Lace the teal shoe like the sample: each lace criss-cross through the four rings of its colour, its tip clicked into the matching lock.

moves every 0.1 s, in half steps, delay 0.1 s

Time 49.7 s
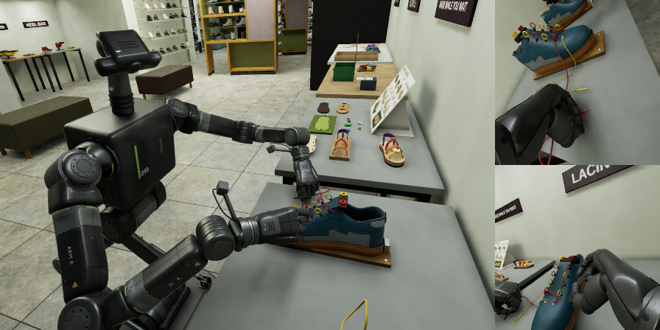C528 R523613394550551570586459469005t518532607i518561608m506544574r490540566l479539559e411635346 L538651465500600500483500599000t517463606i519448608m507457574r490460566l479461559e488618547

Lt501494497i501506497l501500497
Li501506497m500500497r500500497
Lm500500497r500500497l501499498
Lm500500497l501500498
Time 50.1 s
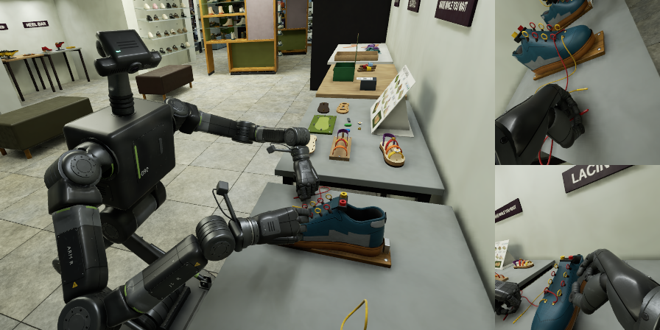C528 R523613394550551570586459469005t518532607i518561608m506544574r490540566l479539559e411635346 L538651465500600500483500599000t518462606i519448608m507456570r490460562l479460556e488618547

Lm500500497r500500497l500500498
R508512502509500500500 L498494501m500500497l500500498
R527536503525502500500 L499486498500498500500m500500497r500500497l500500498
R539552508534502500500 L499474494496494497500
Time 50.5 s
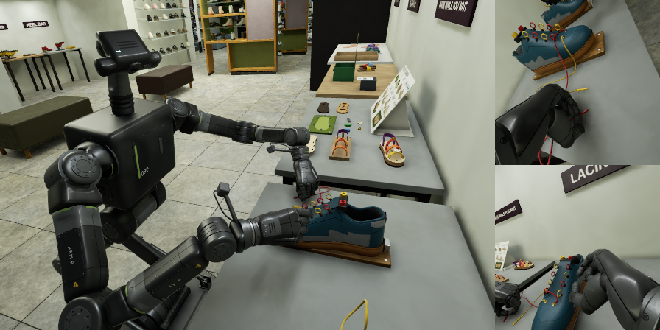C528 R525616394550546573586461466005t518532607i518561608m506544574r490540566l479539559e411637348 L538651465500600500483500599000t518462606i519448608m507456566r491460559l479460553e488618547

R537548514529502498500 L500464488494486497500t500494497i501506496m500500497r499499498l500499498
R529532520517500498500 L500454479488476495500
R522520524 L500448470483466494500
R516512521 L500446463479460491500m500499499r500499499l500499499
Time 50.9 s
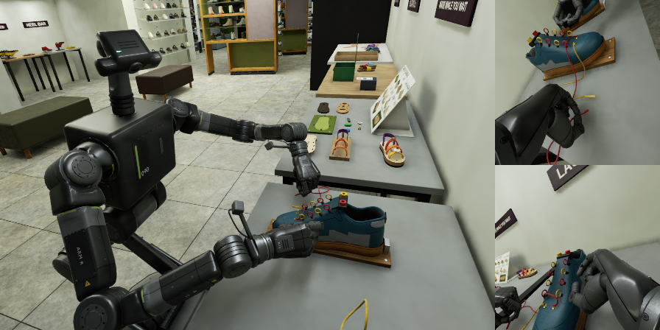C528 R532623398550535579585466461005t518532607i518561608m506544574r490540566l479539559e414641354 L539643461503600493469508595000t517462606i519448608m507456563r490459557l479459552e488617548

R507506512 L501444461476456490500
R499500503500502500500 L500446459476454490500
R497498499 L499444457475452491500t501494497r500498499
L499444457475452491500
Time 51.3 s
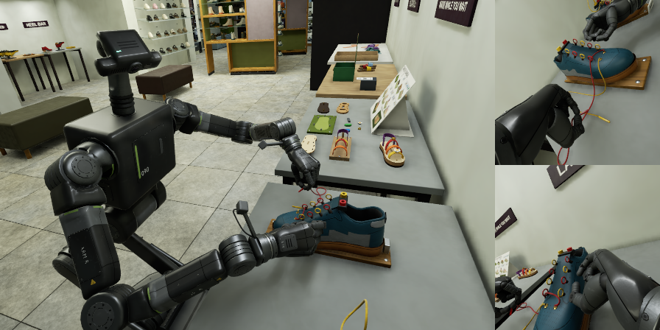C528 R533624399551535579585466460005t518532607i518561608m506544574r490540566l479539559e415642356 L540633453514597480443524579000t517462606i519448608m507455563r490458556l478458551e487619547

L498444455475452491500
L498448455476454490500
L498448455476454490500
L494456453476454490500
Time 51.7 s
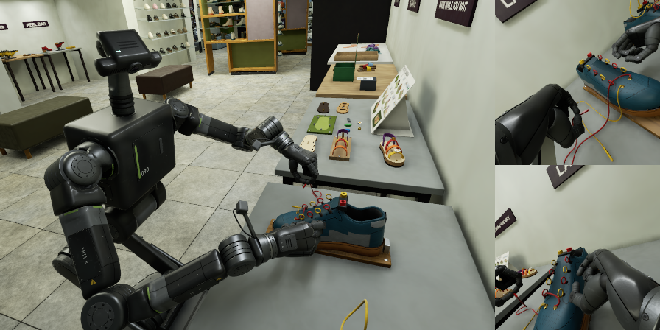C528 R533624399551535579585466460005t518532607i518561608m506544574r490540566l479539559e415642356 L540622444527592471424539552000t518462606i519448608m507455563r490457556l478458551e489625538

L489468447476454490500
L482486439479456491500
L477502433479458491500
L475510429482462492500
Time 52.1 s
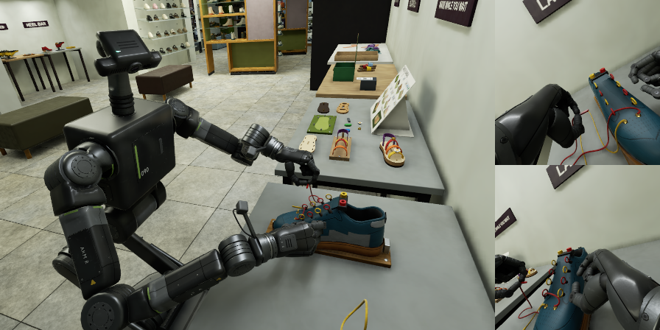C528 R533624399551535579585466460005t518532607i518561608m506544574r490540566l479539559e415642356 L538619432541585467416549521000t518462606i519448608m507455563r490457556l478458551e488633519

L476512431484470493500e482528409
L481510437490478494500e486514425
L489512447494488497500e491506443
L496510459496494497500
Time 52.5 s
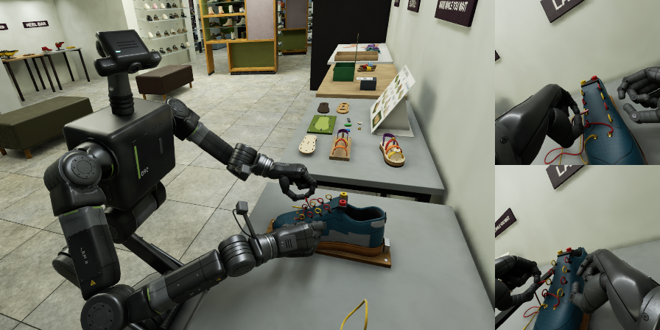C528 R533624399551535579585466460005t518532607i518561608m506544574r490540566l479539559e415642356 L535621419550581468416553504000t518462606i519448608m507455563r490457556l478458551e485637504

L501512472
L502508483
hold
hold
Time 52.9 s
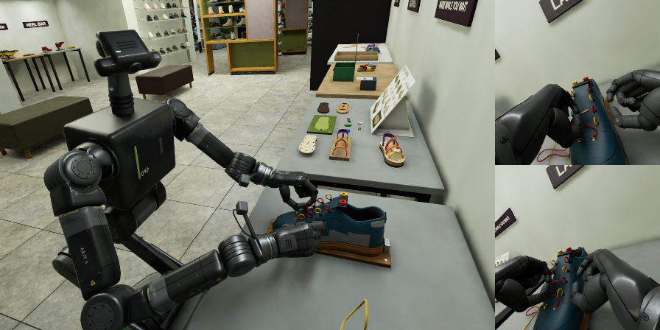C528 R533624399551535579585466460005t518532607i518561608m506544574r490540566l479539559e415642356 L535623415550580468416554502000t518462606i519448608m507455563r490457556l478458551e484638500

hold
hold
hold
hold
hold
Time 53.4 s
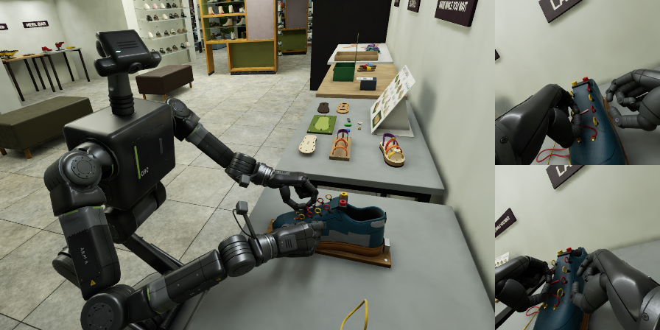C528 R533624399551535579585466460005t518532607i518561608m506544574r490540566l479539559e415642356 L535623415550580468416554503000t518462606i519448608m507455563r490457556l478458551e484638500

hold
hold
hold
L499498503
R500498504 L500498504
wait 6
R500496509 L500502500494506501500
R502494515 L504504498487512501500
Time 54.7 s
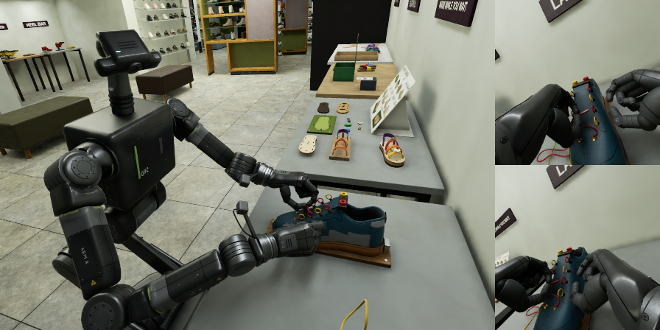C528 R533624399551535579585466460005t518532607i518561608m506544574r490540566l479539559e416642356 L535623415550580468416554503000t518462606i519448608m507455563r490457556l478458551e484638501

R502494520 L505508497482516501500
R503494519 L503506494483518498500
R503496519 L502502492490518499500
R504496516 L499498487501518497500
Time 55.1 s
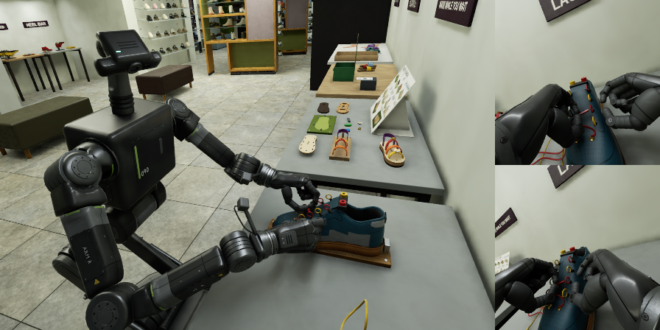C528 R534623403551535579585466460005t518532607i518561608m506544574r490540566l479539559e417643359 L536625414546576454416554506000t518462606i519448608m507455563r490457556l478458551e483640507

R502498512 L500494484507518496500
R501498511 L499496482511520496500
R502498512 L499496482511520496500
R502498512 L498494485511518496500
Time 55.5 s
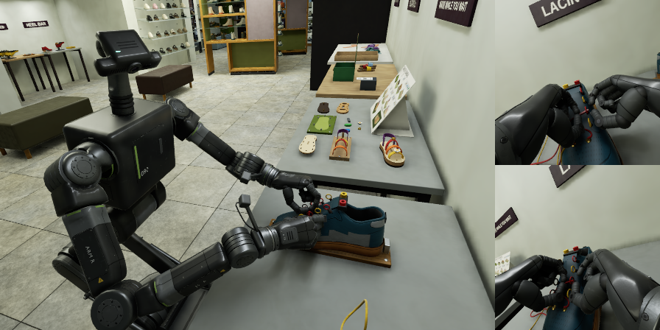C528 R535623405551535579585466460005t518532607i518561608m506544574r490540566l479539559e418644361 L536624410542578453419556519000t518462606i519448608m507455563r490457556l478458551e486637508

L497494490507512496500
L499496494
Rt500501500
hold
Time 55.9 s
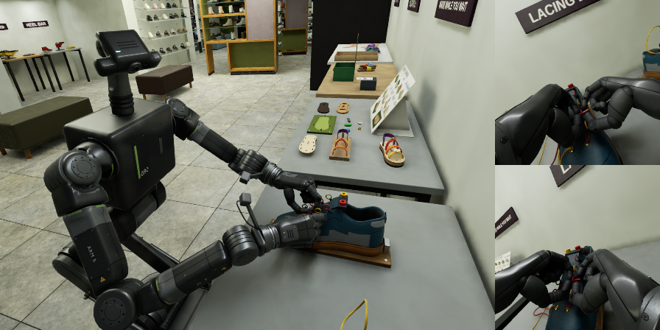C528 R535623406551535579585466460005t517532606i518561608m506544574r490540566l479539559e419644361 L536624409541579453422556527000t518462606i519448608m507455563r490457555l478458551e487635508

hold
Rt501500500i501494500
Rt500499500
Rt500500499i501494500
Rt500501500i500499499
R499498503t500504499i500497498m500500499r500500499l500500499
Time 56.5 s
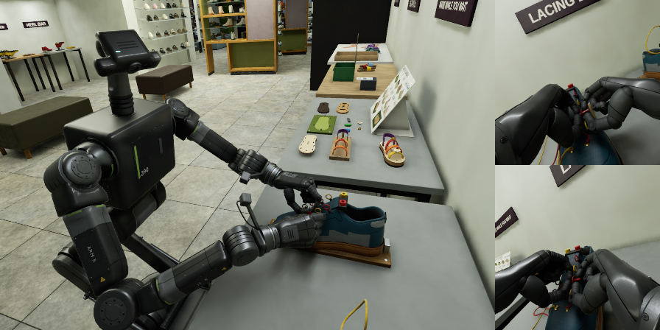C528 R535623406551535579585466460003t518532606i519557609m506544574r490540566l479539559e419644361 L536624408541578453422556527000t518462606i519448608m507455563r490457555l478458551e487635508

Rt500504499i500496497m500500497r500500497l500500498
Rt501504499i501496498l500500497
Rt500503499i500497499m500500497r500500497
Rt500503499i500497499m500500497r500500497l501500498
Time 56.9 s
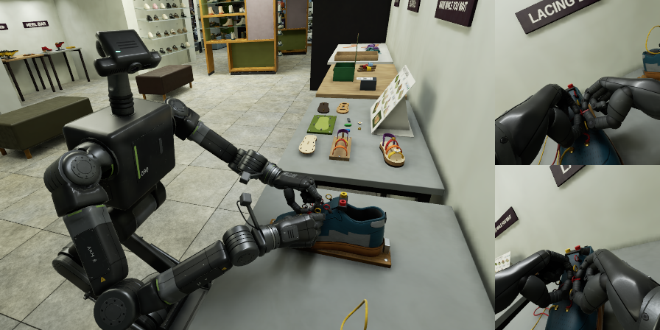C528 R535623406551535579585466460000t518536605i519553607m506544570r490540563l479539556e419644361 L536624408541578453422556527000t518462606i519448608m507455563r490457555l478458551e487635508

Rt500502500i500498500m500500497r500500497l501501498
Rt500502500m500500497r500500497l500501498
Ri500497499m500500497l500500498
Rt500503499m500500497r500501498l500500498
Ri501496499m500500497r500501498l500501498 L498498501500500500500
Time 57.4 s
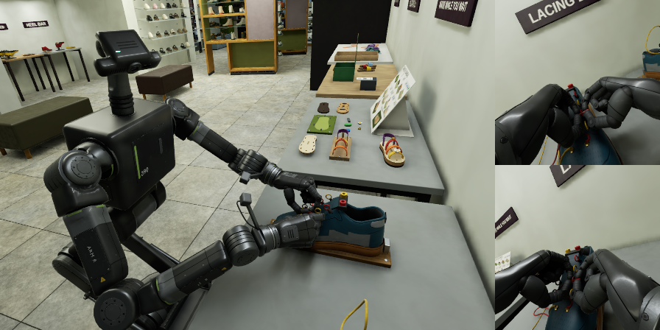C528 R535623406551535579585466460000t517537605i519553607m507544566r490541559l479540553e419644361 L536624408541578453422556527000t518462606i519448608m507455563r490457555l478458551e487635508

Rt501504499m500501498
Rm500501498r500501498l500501499
hold
L498498501500500500500
Rt500504498i500496498r499501499l500500499
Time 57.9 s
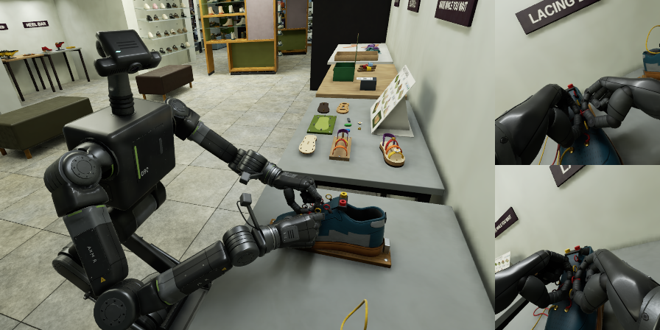C528 R535623406551535579585466460000t518537606i519552608m507545563r490542557l478541552e419644361 L536624408541578454422557527000t518462606i519448608m507455563r490457555l478458551e487635508

hold
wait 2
Rt501505498i501495497 Lt501495498i501504497m500500501r500500501l500500501
Rt501506498 Lt500499499i500498499m500500502r500503503l500500503
Rt501507497i501494496l500501500 Lt500504501i499492500m500501506r500502505l501502507
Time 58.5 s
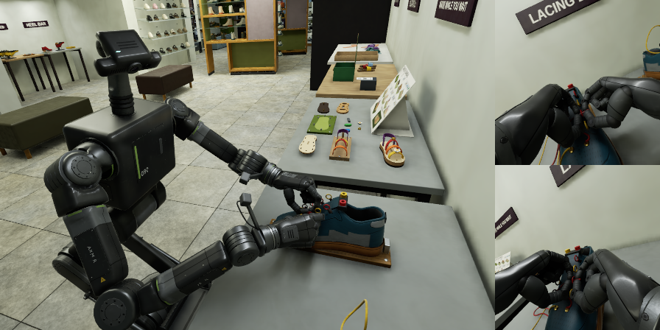C528 R535623406551535579585466460000t518537606i519552607m507545563r490543556l478541551e419644361 L536624408541578454422557527000t518462606i519448608m507456564r490458556l478458552e487635508

Ri501493496 Lt500505500i499491500m500503509r500502509l501502505
Rr500501499 Lt500506501m499502508r500500508l500501503
Rt501507496 Lt500503500m499499506r499500507l500500502
Lt500501500r499499506
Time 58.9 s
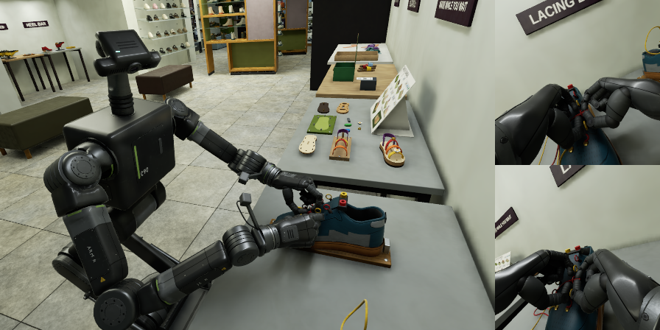C528 R535623406551535579585466460000t517537606i519552607m507545563r490543556l478542551e419644361 L535623408542578454422557526004t518467606i518439608m506458573r490461564l478460557e487635508

Lm500499501l500500502
R497498495 L501494506499502503500r500498504
R492498482498498501500 L494482510
R485494465496498500500 L491472516497504504500l501501501
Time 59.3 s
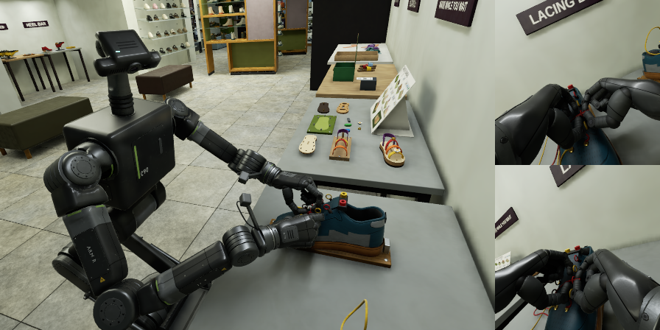C528 R534624404550536579586466461000t517537606i519552607m507545563r490543556l478542551e418644360 L535622409540579453422556527005t518467606i518439608m506457574r490459569l478460559e487635508

R481486453491498500500 L487466521494506506500r500500499
R475478443484498500500 L495468532488510511500r500500498
R471470431477496499500 L507472542479514516500
R466460423470496500500 L519476551470518521500r500500498
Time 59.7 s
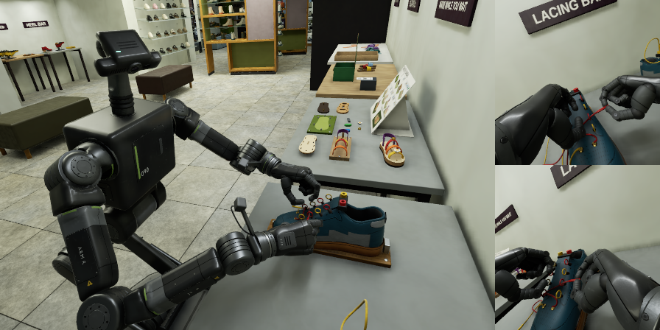C528 R530621393549543576586462465000t517537606i519552607m507545563r490543556l478542551e414637350 L534617414532577445420553527005t518467606i518439608m506457574r490459568l479461560e488634515

R464444422468494500500 L525480557467522523500
R462426423465494499500 L527480561466524526500
R462412423463494500500 L528480562464524527500e496472591
R459400422459494500500 L528480562463524527500e496466587
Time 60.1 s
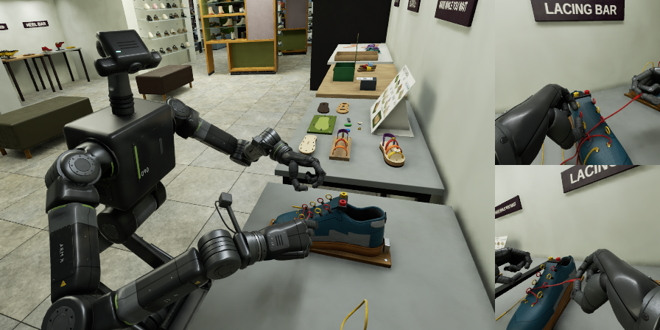C528 R523609378547559566587456478000t517537606i519552607m507545563r490543556l478542551e409623337 L539613424510566426416546529005t518467606i518439608m506457574r490459567l479461560e487631531

R459396422459492500500 L529480561463524525500
R460394424459492500500 L522482547472518520500
R460396424460494502500 L512488525483510511500
R460394424459494500500
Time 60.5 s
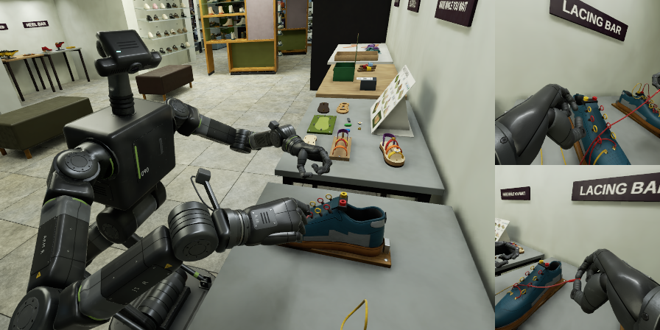C528 R516589362544575549588452495000t517537606i519552607m507545563r490543556l478542551e408608329 L543609433493551414414540531005t518467606i518439608m506457574r490459567l479461560e486625543

R460394424459494500500
R458394425459494500500
R460398428462494501500
R462406432466494500500
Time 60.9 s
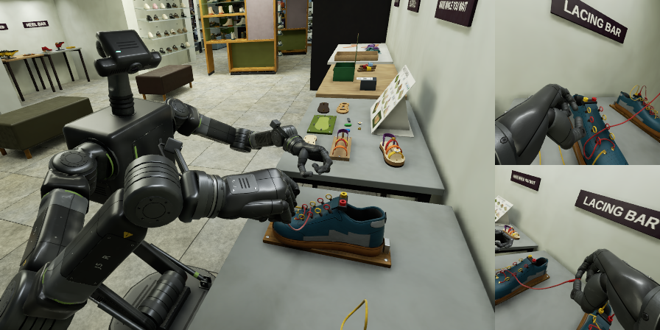C528 R508570346543586529587453511000t517537606i519552607m507545563r490543556l478542551e411594326 L542609432492551414414540531005t518467606i518439608m506457574r490459567l479461560e486625543

R466416439473494501500
R470430446482496501500
R476442452490498499500
R482462467495500498500
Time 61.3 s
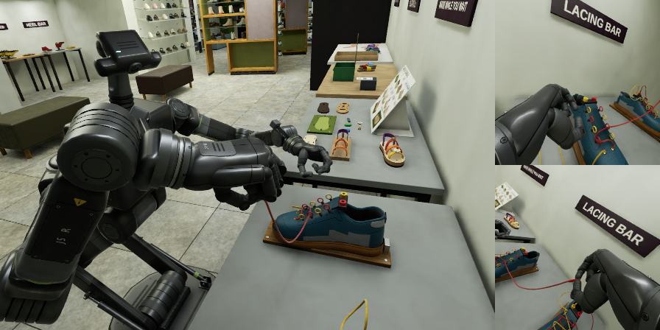C528 R502556334542589518587455520000t517537606i519552607m507545563r490543556l478542551e414584326 L542609432492551414414540531005t518467606i518439608m506457574r490459567l479461560e486625543

R490482485
R496494497
hold
hold
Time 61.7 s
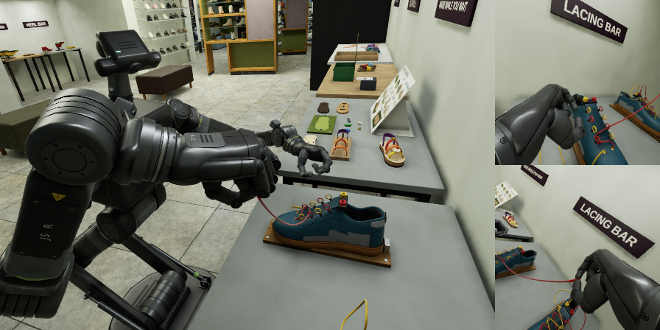C528 R501554332542589517587455521000t517537606i519552607m507545563r490543556l478542551e414583326 L542609432492551414414540531005t518467606i518439608m506457574r490459567l479461560e486625543

hold
hold
R513544523482498501500
R527590545464496501500
